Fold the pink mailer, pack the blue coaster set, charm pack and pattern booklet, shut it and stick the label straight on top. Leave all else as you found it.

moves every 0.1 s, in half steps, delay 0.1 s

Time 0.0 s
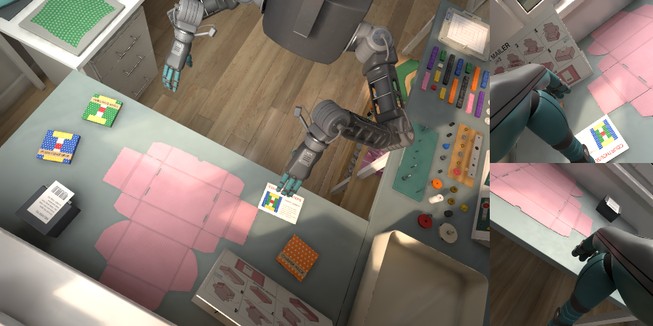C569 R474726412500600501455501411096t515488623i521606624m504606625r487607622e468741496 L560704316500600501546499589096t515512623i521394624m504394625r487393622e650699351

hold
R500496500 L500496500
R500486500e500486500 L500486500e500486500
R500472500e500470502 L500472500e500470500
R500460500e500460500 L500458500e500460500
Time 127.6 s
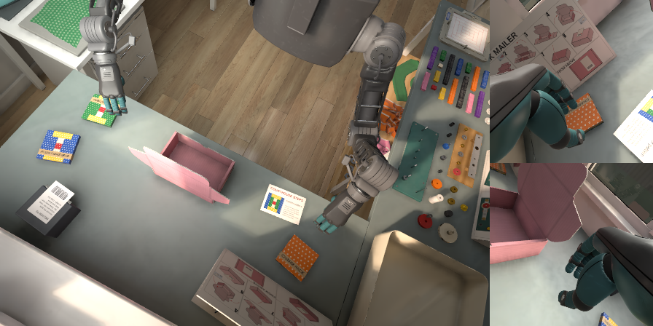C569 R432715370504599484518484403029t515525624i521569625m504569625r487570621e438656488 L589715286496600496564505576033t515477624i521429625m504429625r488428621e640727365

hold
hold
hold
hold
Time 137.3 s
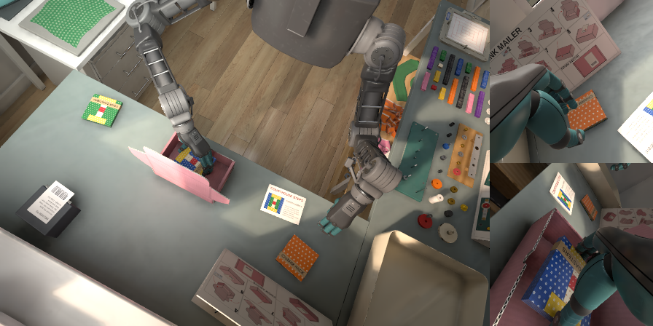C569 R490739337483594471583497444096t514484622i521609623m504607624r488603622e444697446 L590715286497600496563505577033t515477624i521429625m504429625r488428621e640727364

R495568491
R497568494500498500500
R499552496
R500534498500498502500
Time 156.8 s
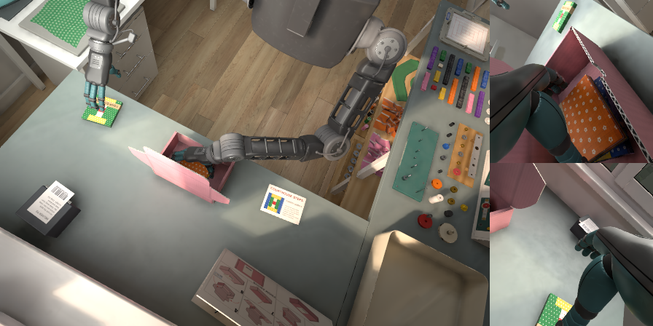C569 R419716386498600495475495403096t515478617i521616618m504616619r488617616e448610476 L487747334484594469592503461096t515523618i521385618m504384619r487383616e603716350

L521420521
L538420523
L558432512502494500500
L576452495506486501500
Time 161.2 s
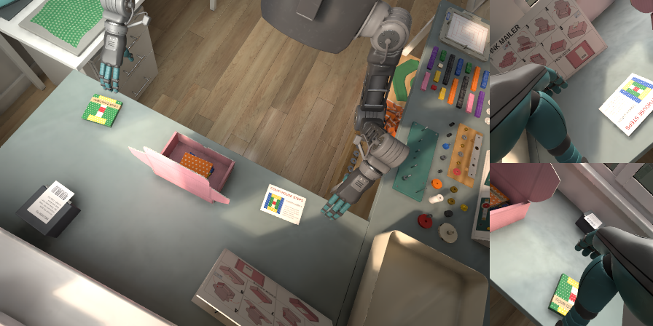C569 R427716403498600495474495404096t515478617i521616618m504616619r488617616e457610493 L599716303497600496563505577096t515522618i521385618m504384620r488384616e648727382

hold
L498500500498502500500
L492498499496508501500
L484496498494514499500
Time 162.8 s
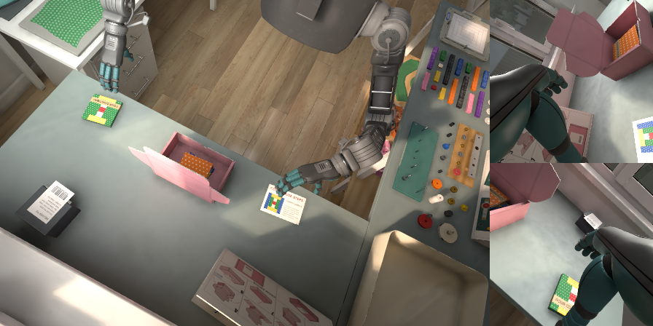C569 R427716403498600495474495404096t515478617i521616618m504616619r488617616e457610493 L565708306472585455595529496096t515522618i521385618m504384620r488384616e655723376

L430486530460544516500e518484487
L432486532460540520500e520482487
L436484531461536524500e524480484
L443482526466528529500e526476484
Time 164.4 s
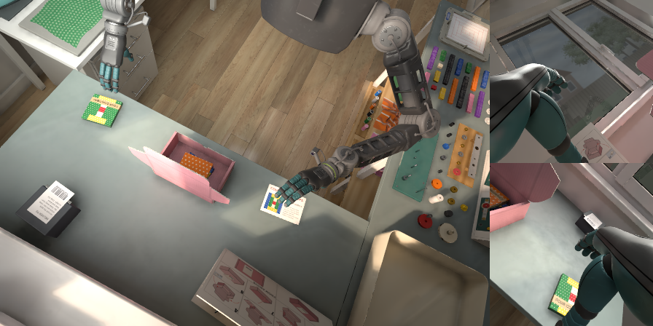C569 R427716403498600495474494404096t515478617i521616618m504616619r488617616e457610493 L552691293432544442542589518096t515522618i521385618m504384620r488384616e676700364

L504506485541480516500e493500493
L506516487540480511500e491500491
L505526493541482504500e493498493
L504536499542484498500e493498493
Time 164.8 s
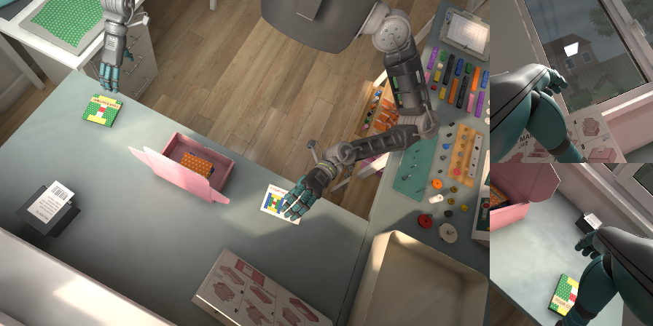C569 R427716403498600495474494404096t515478617i521616618m504616619r488617616e457610493 L553694290435555447528582551096t515522618i521385618m504384620r488384616e675700362

L503542508542486494500e493498493
L504548516541488490500e495498493
L505554522538492486500e495496493
L510558525536494481500e495494493
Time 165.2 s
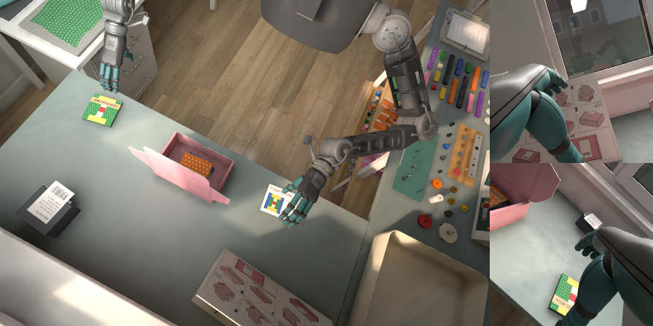C569 R427716403498600495474495404096t515478617i521616618m504616619r488617616e457610493 L554704293443573461525560576096t515522618i521385618m504384620r488384616e673699361

L516562530534494471500e497494492
L525564531529496466500e497494492
L531558530525500464500e499492492
L534554527521502465500e499492492
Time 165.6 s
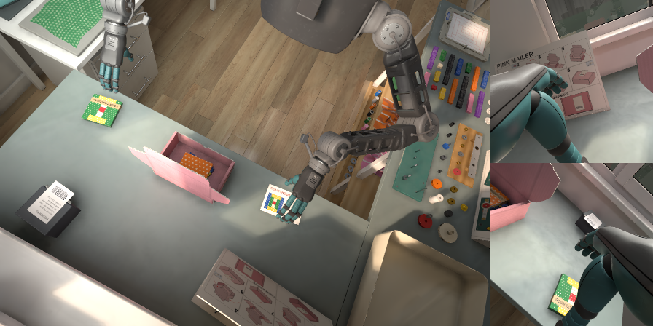C569 R427716403498600495474495404096t515478617i521616618m504616619r488617616e457610493 L559719300462590479533534588096t515522618i521385618m504384620r488384616e672698359

L534546525517502465500e499494494
L532538524516504467500e497494494
L530532524514504472500
L527526520511504476500
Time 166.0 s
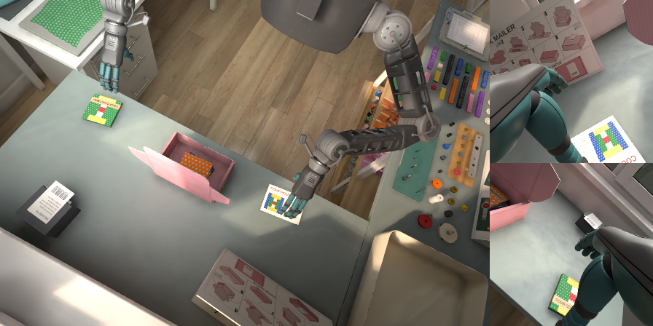C569 R427716403498600495474495404096t515478617i521616618m504616619r488617616e457610493 L567728307485599492541513590096t515522618i521385618m504384620r488384616e672697358

L522518515508504483500
L516512512506504487500
L509508509505502489500
L505504505
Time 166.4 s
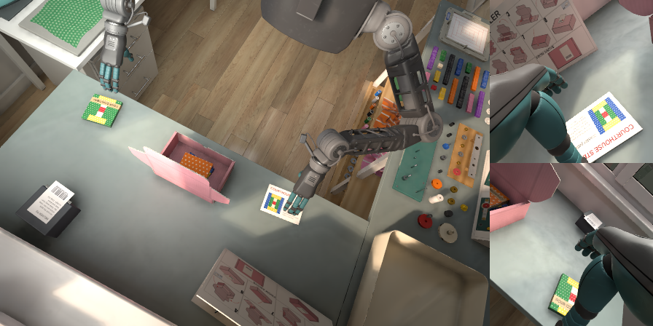C569 R427716403498600495474495404096t515478617i521616618m504616619r488617616e457610493 L572732310498600498545503589096t515522618i521385618m504384620r488384616e673696358

hold
L502502500502500500500
hold
hold
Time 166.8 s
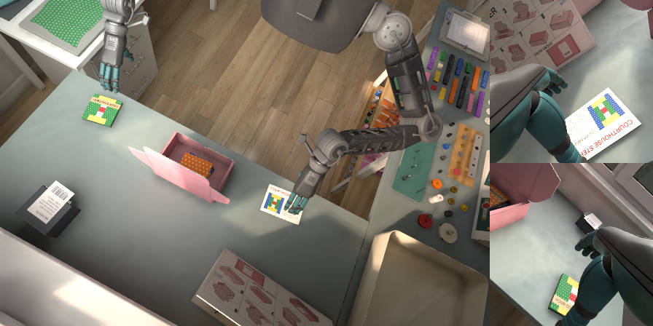C569 R427716403498600495474495404096t515478617i521616618m504616619r488617616e457610493 L573733311499600499545501590096t515522618i521385618m504384620r488384616e672696357

L498498500
L496500501
L490514501500494500500
L486526502502486500500
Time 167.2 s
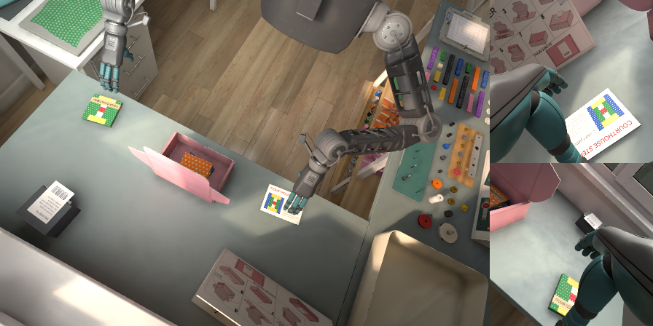C569 R427716403498600495474495404096t515478617i521616618m504616619r488617616e457610493 L572733311499600499544501590096t515522618i521385618m504384620r488384616e672696357

L488522504
L494508503500496500500
hold
hold
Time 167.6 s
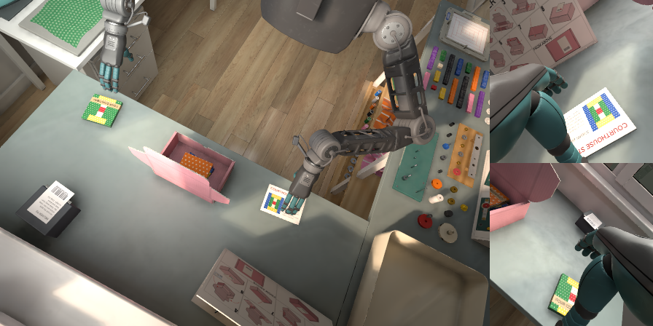C569 R427716403498600495474495404096t515478617i521616618m504616619r488617616e457610493 L570736311500600500538500592096t515522618i521385618m504384620r488384616e669699357

L499530476
L500560456500498500500
L499578464
L499580482500498500500
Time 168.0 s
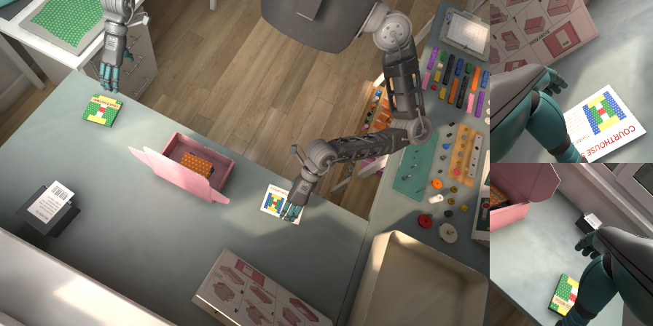C569 R427716403498600495474494404096t515478617i521616618m504616619r488617616e457610493 L570745305500600500538500593096t515522618i521385618m504384620r488384616e667701358

L499568496
L502544500498498500500
L502520498498498500500
L500508500
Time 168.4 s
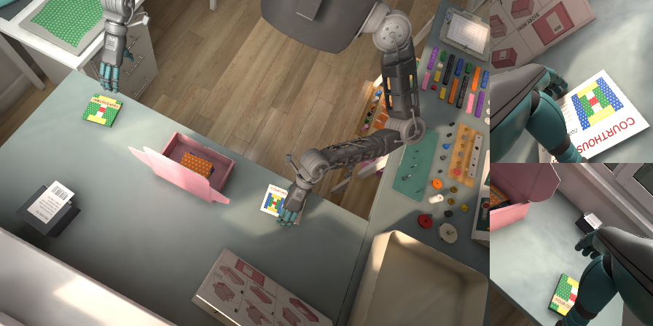C569 R427716403498600495474495404096t515478617i521616618m504616619r488617616e457610493 L570757304500600499536501593096t515522618i521385618m504384620r488384616e665705360

Lt501500500
L500504502t500495503i500505503m500505503r500505503
Lt500488506i500511506m500511505r500511506
L500502502i500511506m500512505
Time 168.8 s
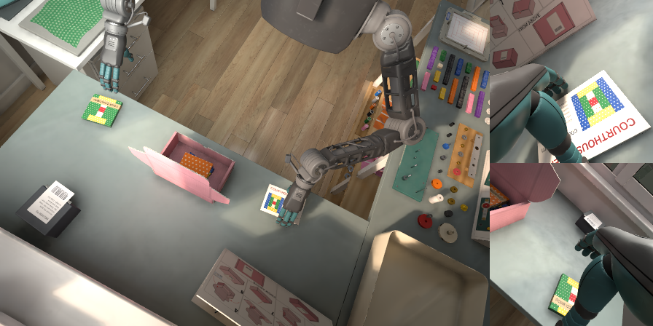C569 R427716403498600495474494404096t515478617i521616618m504616619r488617616e457610493 L570757304499600499536501593096t515521618i521387620m504385621r488387618e665705361

Lt500489505m500509503
Lt501494502i500501500m500502501
Lt501491503i500502501m500504501r500503500
hold
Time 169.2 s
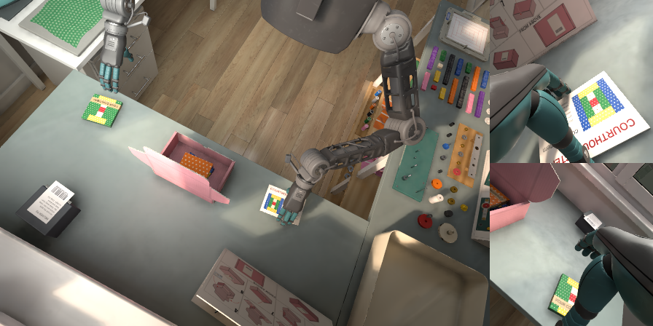C569 R427716403498600495474494404096t515478617i521616618m504616619r488617616e457610493 L570756304499600499536501593096t515515622i521396625m504390623r488395622e665705360

Lt500489503i500504501m500507502r500504500
L503508504
hold
L503506504
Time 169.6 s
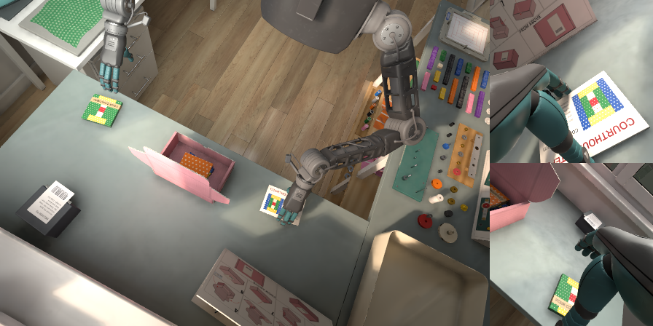C569 R427716403498600495474494404096t515478617i521616618m504616619r488617616e457610493 L570756304499600499536501593096t515513623i521396625m504391624r488398621e665705360

Lt501488504i500506502m500508502
hold
hold
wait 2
L508508525502502500500t500489503m500504501r500502500
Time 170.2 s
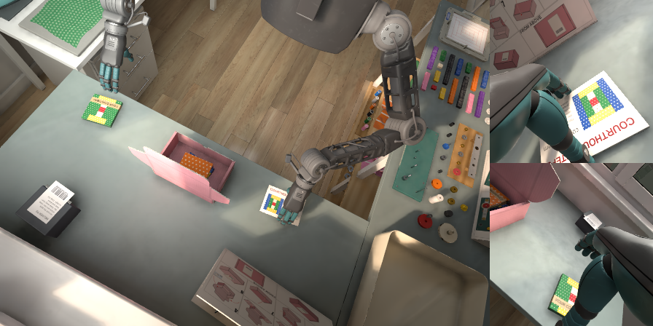C569 R427716403498600495474494404096t515478617i521616618m504616619r488617616e457610493 L570756304499600499536501593096t515512623i521397625m504394625r488399622e665705360

L513508547502506500500
L516506558502508498500
L518506558502508498500
L518506556502508500500
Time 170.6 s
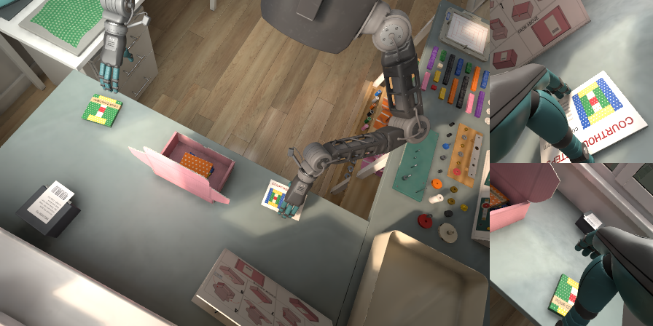C569 R427716403498600495474494404096t515478617i521616618m504616619r488617616e457610493 L572756311500600499540501592096t514510624i521396625m504394625r488400621e670704362

L516504552502506500500
L512504543502506500500
L508504531502508500500t500494502i500505502m500502500r500501500
Lt500498501i500502501m500501500
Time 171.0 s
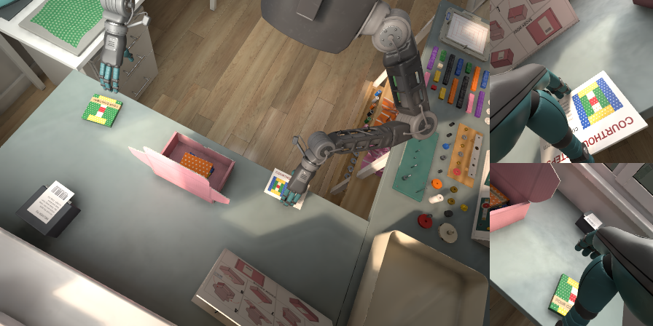C569 R427716403498600495474494404096t515478617i521616618m504616619r488617616e457610493 L575756321499600499544502590096t514510624i521396625m504394625r488400621e676702366

L503504508t500501500i500499500m500499500r500499500
Lt500502499i500497499m500496499r500496500
Lt500504498i500495497m500494497
Lt500512494i500488493m500488493r500485495
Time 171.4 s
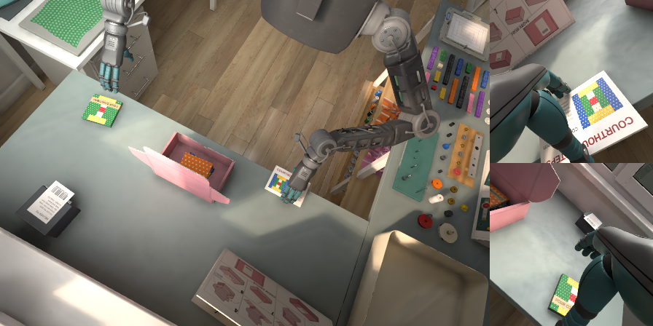C569 R427716403498600495474494404096t515478617i521616618m504616619r488617616e457610493 L576756323499600499546501589096t514512623i521394624m504393625r488399621e677702366

Li500487492m500492495r500484494
Lt501507496i500489493m500496498r500484493
Li501494496r500495497
Li501497497r500501500
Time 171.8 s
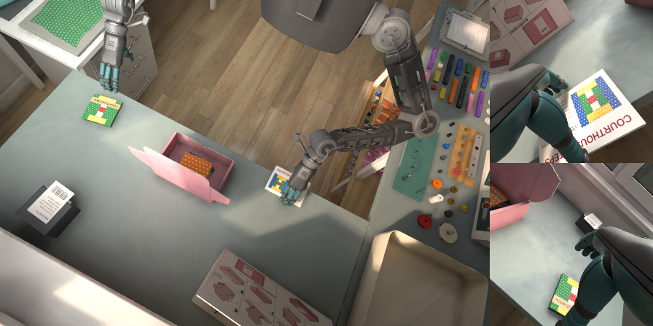C569 R427716403498600495474495404096t515478617i521616618m504616619r488617616e457610493 L576756323500600499546501589096t515523618i521384620m504383619r488382616e677702366

Lt500499500i500498498m500501500
Lt500499500i500497498
hold
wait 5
L493500507496500503500
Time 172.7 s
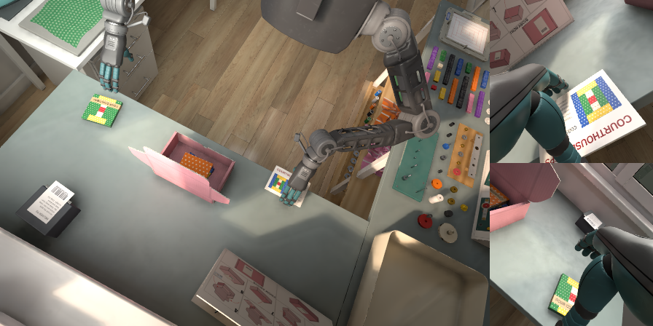C569 R427716403498600495474495404096t515478617i521616618m504616619r488617616e457610493 L576756323500600499546501589096t515522617i521385620m504384619r488383616e677702366

L488502512489500506500e499506504
L490504512483500508500
L499502506477500511500t500498502i500501500m500502502r500502502
L505500507474500514500
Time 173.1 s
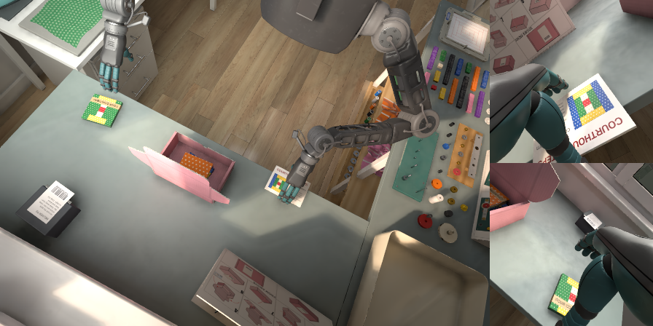C569 R427716403498600495474494404096t515478617i521616618m504616619r488617616e457610493 L574757324495599490546511588096t515522617i521385620m504384619r488383616e677703367

L506502511472500514500t500496503i500503501m500504503r500504503
L506502511472500514500t500500499i500501500m500501500
L504502512472500514500t500494503i501501501m500505503r500505503
L505504509472500514500t500494502i501502500m500502500r500504502
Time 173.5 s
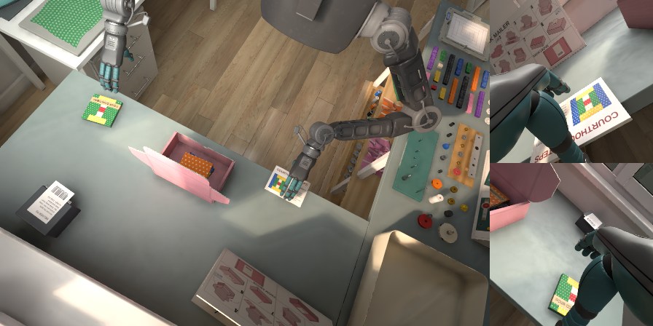C569 R427716403498600495474495404096t515478617i521616618m504616619r488617616e457610493 L575757326485594470543534584096t515519619i520393624m504387622r488387619e682704374

L506504511470500516500t500496502i500501501m500504503r500505502
L506502511470500516500t500497501m500501500
L506500511472500514500t500494502i500504502m500502501r500506501e506510527
L505500507472500514500t500497501i500502501m500506501e503510522
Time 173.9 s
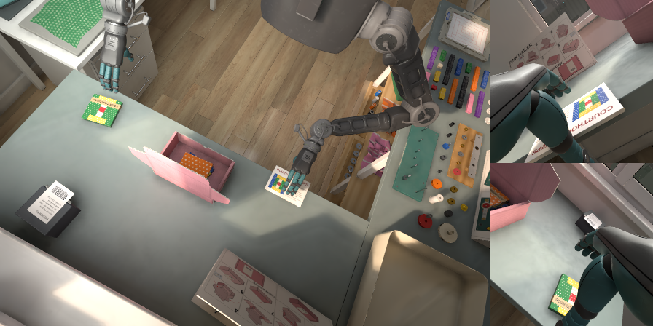C569 R427716403498600495474495404096t515478617i521616618m504616619r488617616e457610493 L575757328474583450538556574096t515513622i521394624m504391624r488393621e685707381

L505500505470500514500t500498501i500502501m500505502r500505500
L503500508470500514500i500503500m500504501
L501498508472500514500t500493501i500504500m500506500r500505500
L501500504472500514500i500505500m500505500
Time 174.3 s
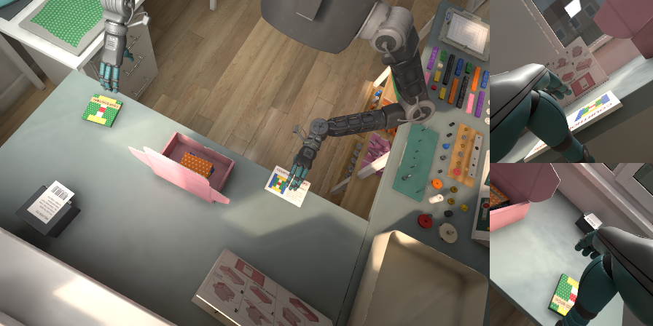C569 R427716403498600495474495404096t515478617i521616618m504616619r488617616e457610493 L576756328466567434531574559096t515510623i521399626m504396625r488399621e685709386

L502500502470500514500t500493501i500505500m500505500r500505500
L500500502472500514500t500496500i500504500m500505500
L500500502476502514500t500496500m500501500r500505500
L500498500483502508500t500489501i500505501m500503500r500504500
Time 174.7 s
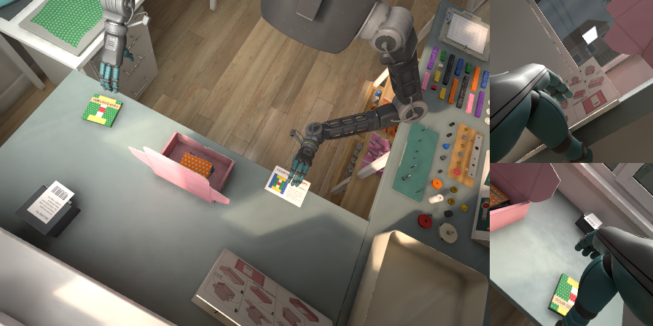C569 R427716403498600495474495404096t515478617i521616618m504616619r488617616e457610493 L576755329460548422522588542082t515501624i521405625m504404625r488405621e682713389

L500498500489500506500t500495500i500505500m500505500r500505500
L500500500t500497500r500505500
Lt500499499i500503499m500505500r500505500
Lt500497500i500504500m500505500r499505500
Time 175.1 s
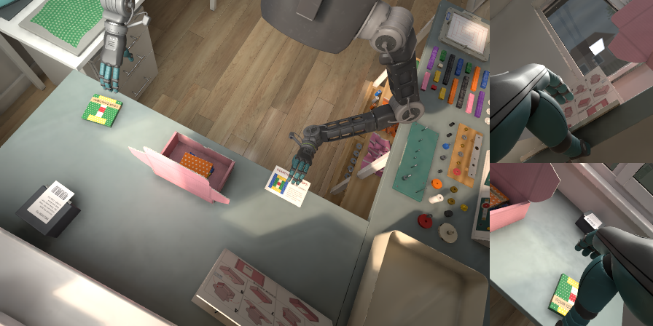C569 R427716403498600495474495404096t515478617i521616618m504616619r488617616e457610493 L576755329458540419519592536071t515495625i521411625m504408625r488411621e680715389

L502500500t500496500i500505500m500505500r499505500
Lt500496500i500506500m500505500r500505500
L500500502t500496500i500505500m500505500r500505500
Lt500496500i500505500m500505500r500505500
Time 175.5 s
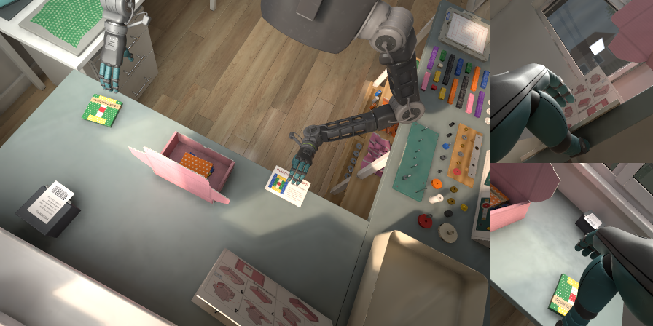C569 R427716403498600495474495404096t515478617i521616618m504616619r488617616e457610493 L576755329458540419519591536060t515491625i521417625m504414625r487417621e680715389

Lt500496500i500505500m500505500r500505500
Lt500496500i500505500m500505500r500505500
Lt500496500i500505500m500505500r500505500
Lt500496500i500505500m500505500r500505500
